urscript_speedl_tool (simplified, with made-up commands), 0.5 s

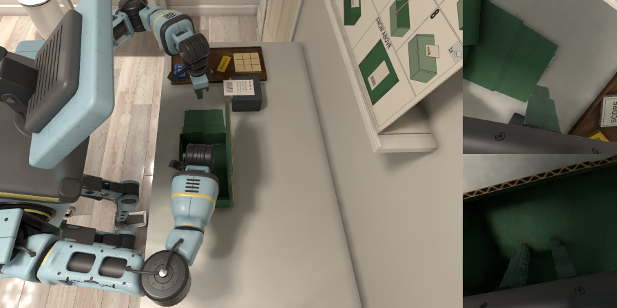R -61 884 364, 0 100 0, -6 0 100, 30. L -89 800 684, 1 100 0, -31 1 95, 0. Base. Camera 898, 3 87 48, 100 -3 0

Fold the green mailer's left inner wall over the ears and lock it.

right: speedl(in_tool([0.000, 0.000, 0.000, 0.00, 0.00, 0.00]), a=5)
right: rq_move(185)
left: speedl(in_tool([-0.013, 0.041, 0.063, 0.00, 0.01, 0.44]), a=5)
left: rq_move(254)
set_base([0.000, 0.000, 0.000])
